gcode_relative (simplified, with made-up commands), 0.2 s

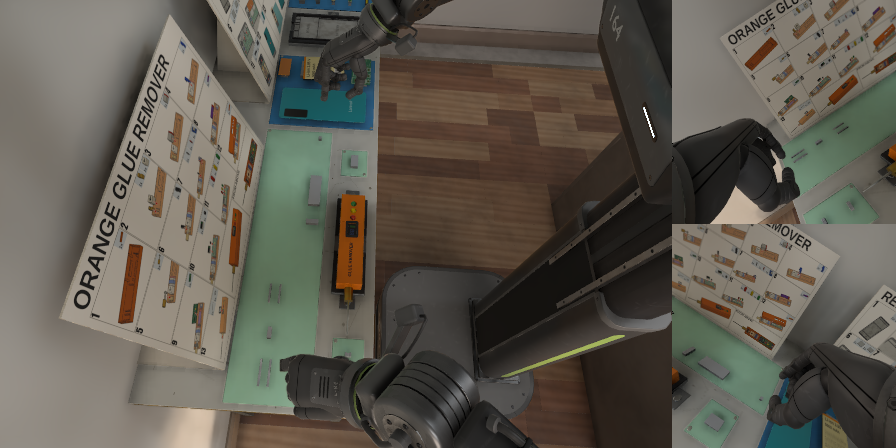R 382 -234 127, 0 21 -98, 100 0 0, 20, tips 15 24 99, 14 66 108, 4 45 90, -9 35 79, -18 30 65. L 383 219 128, 0 -20 -98, -100 0 0, 6, tips 15 -26 90, 15 -53 91, 5 -37 62, -9 -33 55, -18 -33 50. Base. Camera 369 298 687, 1 -45 -89, -100 -6 2

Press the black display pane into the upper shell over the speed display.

T1 G91 G1 X0.0 Y0.0 Z0.0 A0.0 B0.0 C0.0 S80.6
T1 M100 (thumb) -0.6 -8.4 -1.2
T1 M100 (index) 3.3 5.9 -1.4
T1 M100 (middle) 1.0 14.1 1.3
T1 M100 (ring) -1.2 31.6 4.4
T1 M100 (little) -3.3 43.9 4.2
T2 G91 G1 X0.0 Y0.0 Z0.0 A0.0 B0.0 C0.0 S6.5
